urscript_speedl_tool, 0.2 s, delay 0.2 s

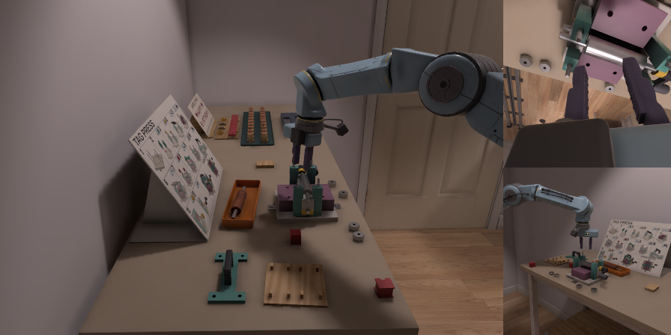R 124 377 857, -7 100 -5, -52 0 85, 33. Base. Camera 529, -1 41 91, 100 3 0

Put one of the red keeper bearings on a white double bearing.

speedl(in_tool([0.047, -0.078, 0.026, -0.30, 0.41, 1.51]), a=5)
rq_move(137)
set_base([0.000, 0.000, 0.00])
